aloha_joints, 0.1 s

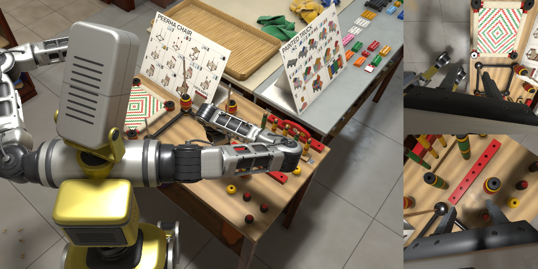R joints 41 72 -59 131 52 -105 135, 318 -362 830, 6 -42 -90, -99 -15 0, 68. L joints 111 21 -101 92 -71 86 -76, 441 52 992, 0 0 -100, 59 -81 0, 54. Torso joints 362. Base. Camera -477 -252 1899, 62 -1 -78, -1 -100 0
[1.931, 0.372, -1.761, 1.609, -1.238, 1.509, -1.321, 0.49, 0.713, 1.264, -1.025, 2.292, 0.901, -1.834, 2.354, 0.62, 0.362, 0.000, 0.000, 0.000]

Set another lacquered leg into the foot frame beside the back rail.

[1.931, 0.371, -1.761, 1.609, -1.238, 1.509, -1.320, 0.49, 0.632, 1.371, -1.013, 2.321, 0.944, -1.853, 2.598, 0.62, 0.362, 0.000, 0.000, 0.000]
